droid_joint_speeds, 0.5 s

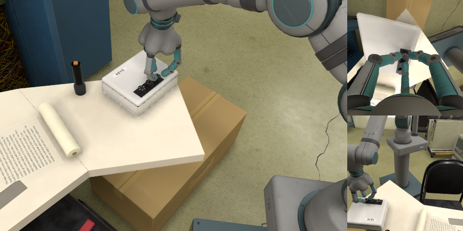R joints 41 33 21 70 0 57 -169, 455 -474 105, -1 0 -100, -62 79 1, 23, tips 0 -21 179, 19 11 179, -18 11 179. Camera 411 289 843, -2 -63 -78, -99 -9 10

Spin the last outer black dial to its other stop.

[0.01, 0.02, 0.01, 0.00, 0.01, -0.03, -0.03, 0.88, 0.000, 0.003, 0.000, -0.003, -0.001, -0.001, 0.003, -0.001, 0.000]
